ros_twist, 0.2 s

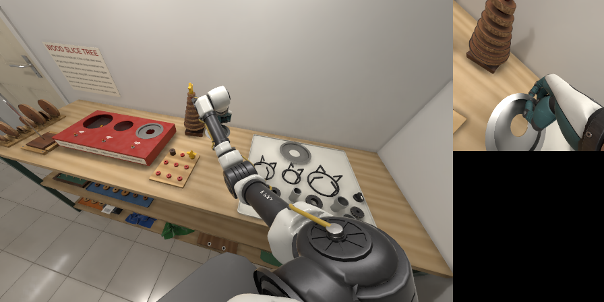R 625 -410 142, -6 6 -100, 72 -69 -8, 0, tips 17 40 104, 19 53 109, 7 45 63, -10 43 56, -22 42 51. Base. Head -36 41. Camera 92 -53 611, 57 -43 -70, -58 -81 4

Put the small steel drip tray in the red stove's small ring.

twist: {linear: {x: 0.108, y: 0.204, z: 0.005}, angular: {x: 0.00, y: 0.01, z: 0.63}}
gripper: {position: 0.000}
thumb: {thumb_x: 0.000, thumb_y: 0.000, thumb_z: 0.000}
index: {index_x: 0.000, index_y: 0.000, index_z: 0.000}
middle: {middle_x: 0.000, middle_y: 0.000, middle_z: 0.000}
ring: {ring_x: 0.000, ring_y: 0.000, ring_z: 0.000}
little: {little_x: 0.000, little_y: 0.000, little_z: 0.000}
cmd_vel: {linear: {x: 0.000, y: 0.000}, angular: {z: 0.00}}
head: {pan: 0.00, tilt: 0.00}
